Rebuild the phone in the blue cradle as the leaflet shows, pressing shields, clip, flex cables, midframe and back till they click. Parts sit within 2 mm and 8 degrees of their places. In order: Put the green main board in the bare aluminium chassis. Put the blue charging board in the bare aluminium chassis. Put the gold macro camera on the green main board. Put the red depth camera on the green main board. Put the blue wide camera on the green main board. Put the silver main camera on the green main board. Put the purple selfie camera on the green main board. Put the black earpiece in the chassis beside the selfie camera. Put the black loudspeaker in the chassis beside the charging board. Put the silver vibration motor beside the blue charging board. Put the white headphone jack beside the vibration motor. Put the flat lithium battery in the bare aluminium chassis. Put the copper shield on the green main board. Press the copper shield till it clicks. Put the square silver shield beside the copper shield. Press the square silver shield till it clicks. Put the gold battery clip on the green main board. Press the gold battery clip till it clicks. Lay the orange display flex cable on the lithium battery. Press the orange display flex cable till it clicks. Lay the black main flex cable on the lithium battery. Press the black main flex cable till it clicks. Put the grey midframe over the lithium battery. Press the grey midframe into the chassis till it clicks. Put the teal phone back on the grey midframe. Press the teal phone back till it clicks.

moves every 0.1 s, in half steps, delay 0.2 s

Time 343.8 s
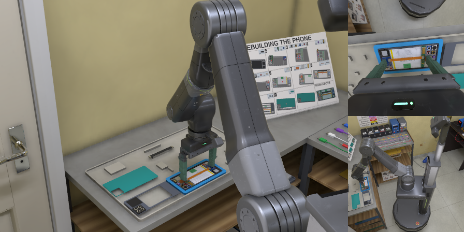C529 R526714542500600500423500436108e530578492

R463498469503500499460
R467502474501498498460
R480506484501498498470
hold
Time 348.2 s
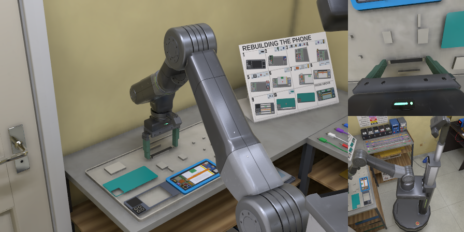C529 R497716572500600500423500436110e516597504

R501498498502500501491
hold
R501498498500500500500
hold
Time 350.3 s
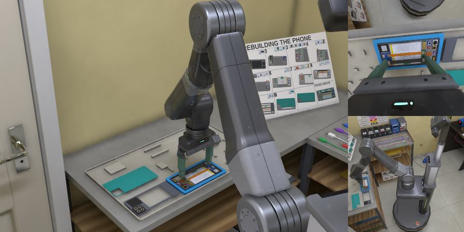C529 R524715545500600500423500436103e529579493

R501498498
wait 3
R501502498
R499504497
R499506497
R501504498500500500505
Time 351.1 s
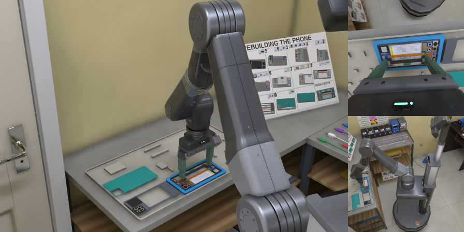C529 R525715544500600500423500436103e529579493

hold
hold
hold
hold
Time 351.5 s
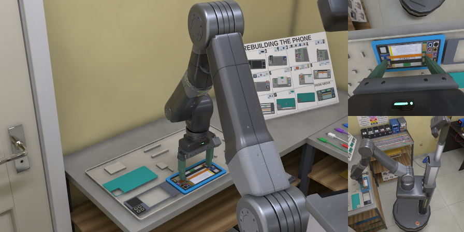C529 R524716544500600500423500436103e529580494

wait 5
R501494498
R499490497
R494488493
R485492488500500500460
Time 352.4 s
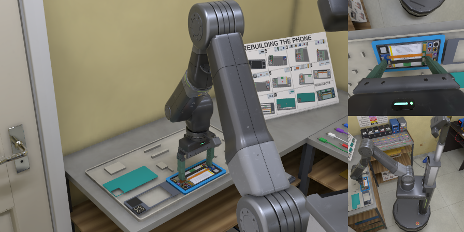C529 R524715544500600500423500436108e529579493

R472496478501500498460
R461498472501500498460
R466500476503498499460
R480504484503500499468
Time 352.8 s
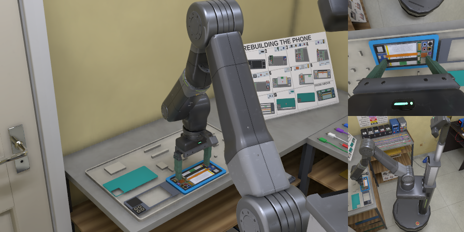C529 R520714541501600500423501436088e526578490

R492504493500500500500
hold
R503504499
R503508499
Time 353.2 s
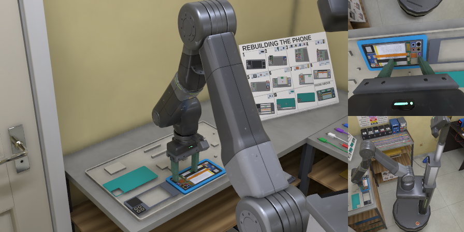C529 R516715538501600501424502435061e524578489

R501510498
R501508498
R501512498
R501518498
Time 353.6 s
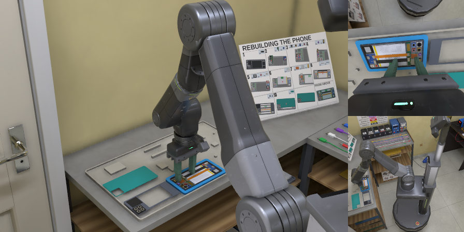C529 R516716538501600501424502435046e523579490

R501522498
R501526498
hold
hold
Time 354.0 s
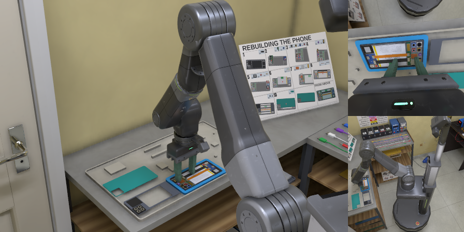C529 R516716538501600501424501435046e523579490

hold
R501512498
R501500498
R501494498
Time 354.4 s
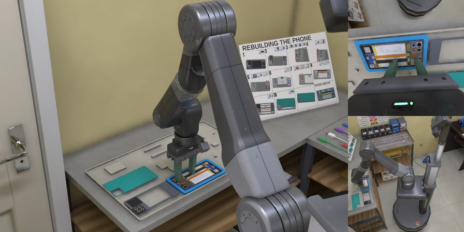C529 R516716538501600501424501435045e523579490

R499488497
R497482492500490500500
R491480486500478500534
R478482474500458500500
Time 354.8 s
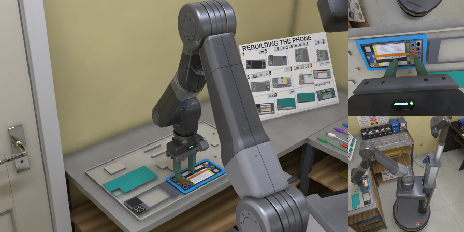C529 R515715538501600501424501435046e524578489

R467488464500438500500
R463492458500428500500
R462496455500426500500
R462498455499426502500
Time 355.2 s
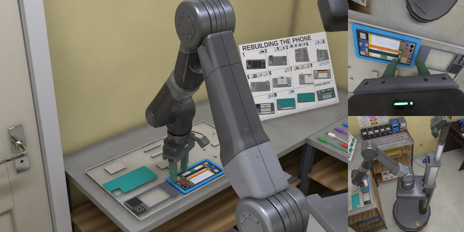C529 R509711531501600501460501409073e521574482

R460498454497426501500
R462500455498426499500
R462500455500424500500
R463502458499426502500
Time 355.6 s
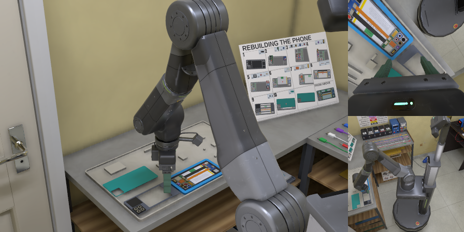C529 R500711521501600500515500401080e516573476

R464504460497432501500
R475506471498450499500
R486508482500470500500
R495506492
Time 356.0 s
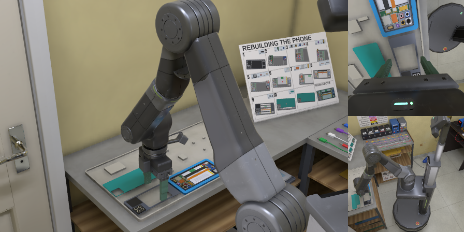C529 R493712514500600500557500418080e513573473

R500500496499496502500
hold
hold
hold
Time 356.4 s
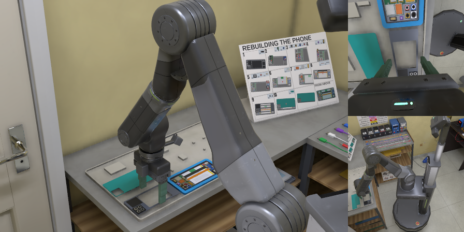C529 R492713512500600500565500424080e511573472

R501508498
R499516497502500501500
R499514497
R501508498
R503504499
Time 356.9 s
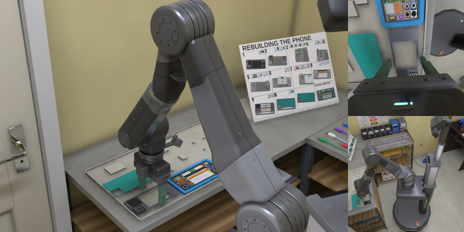C529 R491715512500600500565500424080e509575473

hold
hold
R500500500500500500489
hold
R503498499
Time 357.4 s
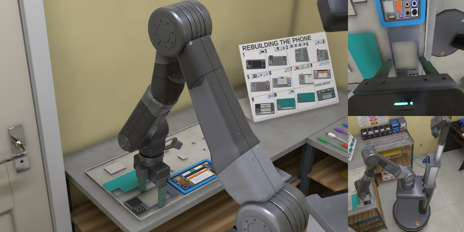C529 R491716512500600500565500424080e509575473

hold
hold
hold
hold
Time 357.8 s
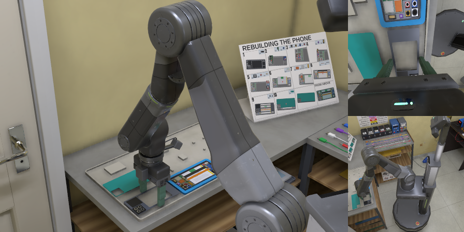C529 R491716512500600500565500424071e509575473

hold
R501494498
R503486499
R510480506
R522480515
R542482531
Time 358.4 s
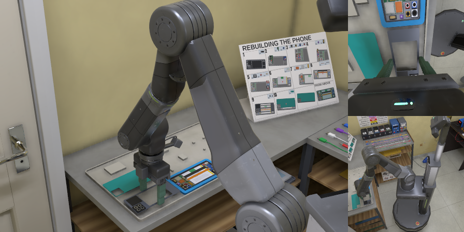C529 R491714512500600500565500424071e510574472

R559486546
R569492555
R571496555
R571500555
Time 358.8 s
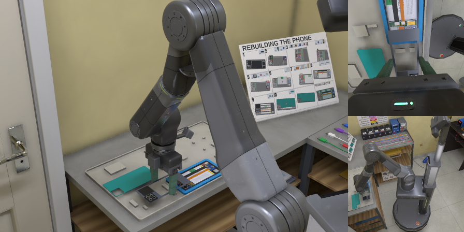C529 R503711522500600500565500424071e518573477

R569500555
R567504554
R562508550
R548512536
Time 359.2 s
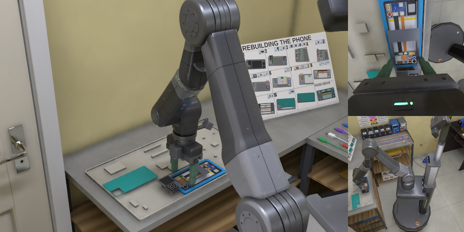C529 R516711533500600500565500424071e524574483

R528514522
R512510509
hold
R501498498
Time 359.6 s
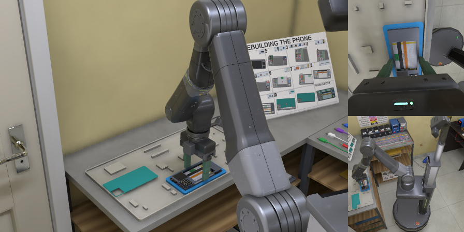C529 R525714540500600500565500424071e529577491

hold
hold
R498502499
R498504499
R499504497
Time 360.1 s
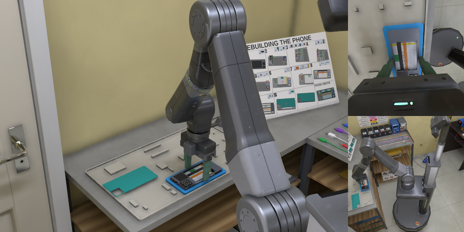C529 R525715540500600500565500424071e529577491

R501502498500500500506
hold
hold
hold
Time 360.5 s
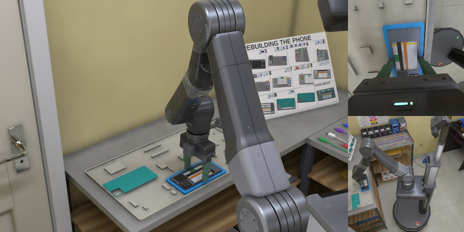C529 R525715540500600500565500424071e529578492

hold
R501500498
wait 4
R501494498
R501490498
R500492500500502500500
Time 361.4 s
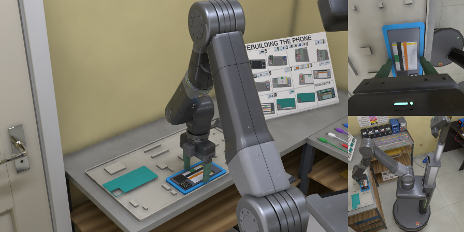C529 R525715540500600500565500424077e529578491

R502498501
hold
hold
R501498498500500500476
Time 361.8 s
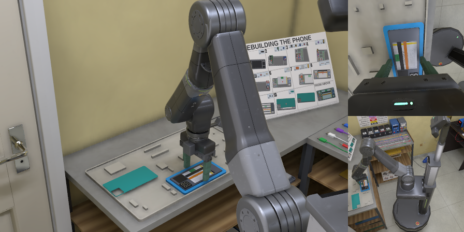C529 R525714541500600500564500423077e529578491

hold
hold
hold
hold
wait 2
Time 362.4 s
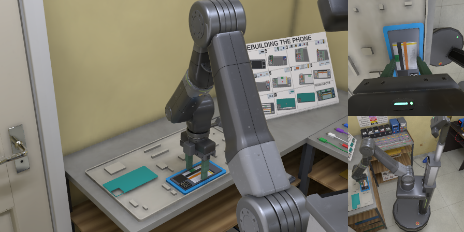C529 R525714541500600500564500423053e529578491

R501504498
R501508498
R501510498
R501512498
R501516498
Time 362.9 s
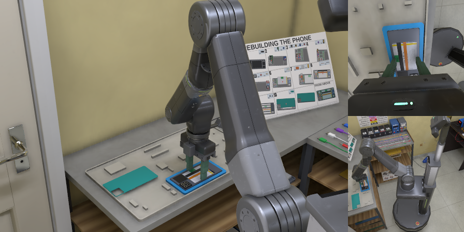C529 R525715541500600500564500423053e529578492

R501520498
R501526498
R501530498
hold
